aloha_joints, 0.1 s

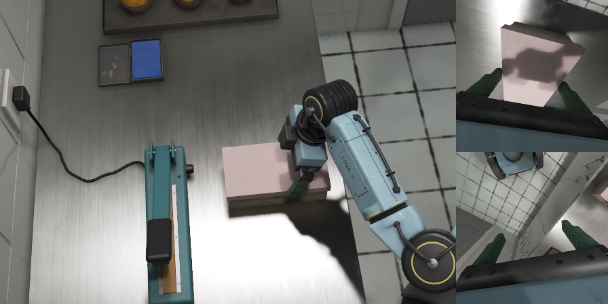R joints 111 -2 -88 74 -71 97 -103, 414 82 298, 0 0 -100, 0 100 0, 110. L joints 27 58 -20 104 47 -99 66, 446 458 69, 21 22 -95, -71 70 0, 110. Torso joints 360. Camera 89 968 1245, 35 -34 -87, -76 -65 -5
[0.465, 1.004, -0.352, 1.822, 0.816, -1.733, 1.146, 1.00, 1.929, -0.034, -1.537, 1.284, -1.231, 1.688, -1.796, 1.00, 0.360]

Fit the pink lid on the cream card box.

[0.517, 1.014, -0.339, 1.837, 0.848, -1.795, 1.140, 1.00, 1.929, -0.034, -1.537, 1.285, -1.231, 1.688, -1.796, 1.00, 0.360]
